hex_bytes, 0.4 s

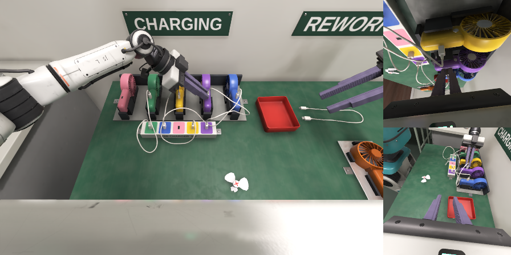R 367 333 290, -70 71 0, 0 1 100, 38. L 45 434 412, 70 71 0, 0 0 100, 11. Base. Head 0 58. Camera 530, 0 85 53, 100 0 0

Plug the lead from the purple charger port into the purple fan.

800800800800800800B46800800800800800800BA0800800800800800
